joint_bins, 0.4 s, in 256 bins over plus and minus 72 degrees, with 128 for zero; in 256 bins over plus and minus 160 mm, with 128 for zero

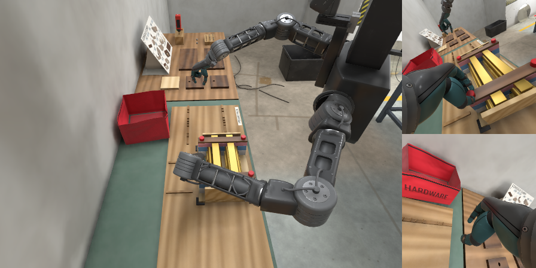R joints 103 14 -108 73 74 -58 62, 679 -5 969, 0 0 -100, 100 10 0, 21, tips 15 22 124, 15 72 125, 6 44 74, -10 40 66. L joints 104 97 -109 97 125 -76 -62, 389 490 921, -16 -9 -98, -51 86 0, 13, tips 14 -33 124, 24 -61 126, 6 -61 125, -10 -43 56. Torso joints 281. Base. Camera 117 981 1698, 35 -62 -70, -88 -48 -1

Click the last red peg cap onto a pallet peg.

128 128 128 128 128 128 128 128 128 109 128 128 147 128 128 128 128 128 128 128 128 128 128 128 128 128 128 10 125 149 136 131 116 132 128 119 132 128 128 128 128 128 128 128
